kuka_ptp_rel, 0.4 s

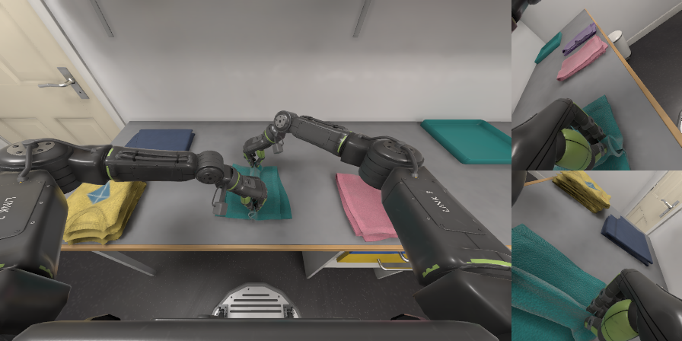R joints 79 15 -90 58 111 -55 -49, 575 10 854, 0 1 -100, 14 99 1, 1, tips 16 32 124, 21 49 125, 3 49 126, -13 47 121, -28 49 109. L joints 86 35 -104 114 81 -39 -2, 380 3 855, 0 -1 -100, -15 99 -1, 0, tips 15 -38 124, 21 -51 126, 4 -51 127, -13 -48 122, -28 -49 110. Torso joints 389. Base. Head 0 49. Camera 102 0 1355, 66 0 -75, 0 -100 0

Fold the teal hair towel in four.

R: PTP_REL {A1 -2.52, A2 -1.29, A3 0.50, A4 -2.82, A5 -0.54, A6 0.83, A7 -2.41}
R: GRIP(0.5)
L: PTP_REL {A1 -2.75, A2 -0.70, A3 -1.02, A4 -1.90, A5 -2.40, A6 1.69, A7 -0.55}
L: GRIP(0.2)
